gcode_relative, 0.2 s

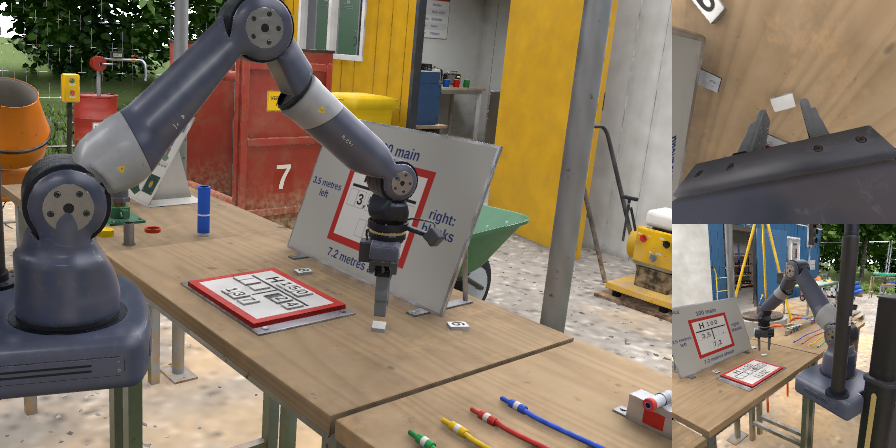R 574 34 48, 0 0 -100, -46 -89 0, 45. Base. Camera 70 -1060 486, 34 91 -24, 94 -34 6

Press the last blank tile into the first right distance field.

G91 G1 X-0.1 Y-0.1 Z-6.2
